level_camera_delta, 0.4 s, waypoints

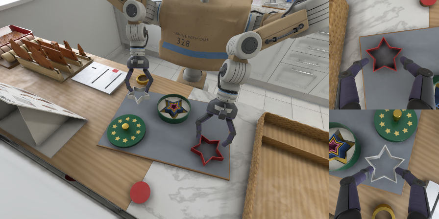R -109 496 527, -1 88 -48, -100 0 2, 49, tips 0 -33 146, 0 33 146. L 170 491 276, -16 88 -45, -94 0 34, 74, tips 0 46 146, 0 -45 147. Base. Camera 1427, 1 77 64, 100 -1 0

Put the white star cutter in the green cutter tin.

R576482474500500500485t500514497i500480495 L501500499500500500501t500501500i500500500 B500500500
